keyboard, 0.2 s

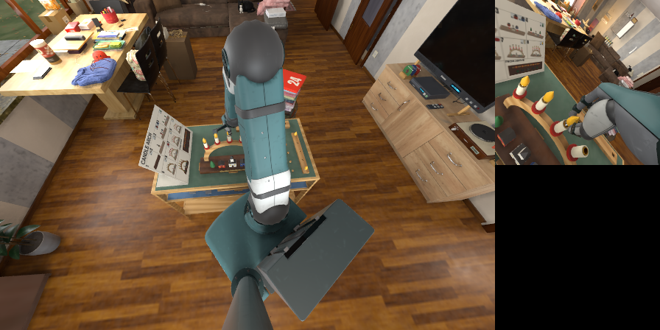R -98 659 573, 0 100 0, -31 0 95, 2, tips 9 34 124, 22 57 125, 7 44 70. Base. Camera 1709, 0 87 50, 100 0 0

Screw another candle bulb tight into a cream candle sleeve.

> x2 thumb 1 1 -1 index -1 0 0
